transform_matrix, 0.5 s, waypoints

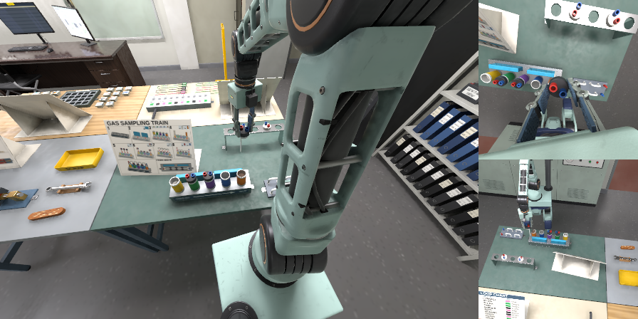R 451 -37 332, 0 -1 -100, 26 -97 1, 44. Base. Head -16 52. Camera -8 114 754, 59 -17 -79, -28 -96 0
matrix: 0.966 0.258 0.001 0.451 0.258 -0.966 -0.005 -0.037 0.000 0.005 -1.000 0.332; gripper: 0.044
base: 0.000 0.000 0.000
head: -0.280 0.906

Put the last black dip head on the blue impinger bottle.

matrix: 0.770 0.638 -0.006 0.388 0.638 -0.770 -0.004 0.060 -0.007 -0.001 -1.000 0.309; gripper: 0.030
head: -0.280 0.905
